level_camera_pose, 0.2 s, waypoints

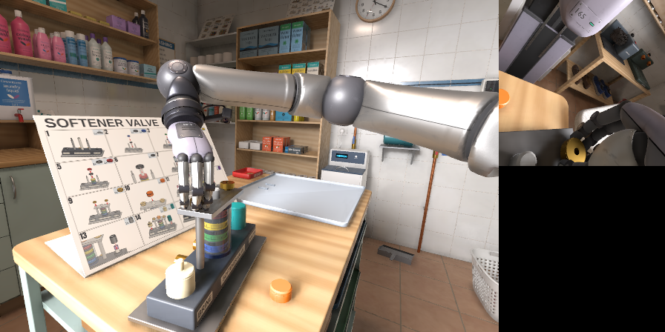R -70 120 344, 0 100 0, 38 0 -92, 19, tips 13 24 104, 18 57 106, 3 55 105, -11 49 102. Base. Camera 271, 0 19 98, 100 -3 0
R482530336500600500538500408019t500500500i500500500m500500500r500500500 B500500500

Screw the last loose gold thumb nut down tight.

R483530336500600501509501400004t501511497i500493498m500497499
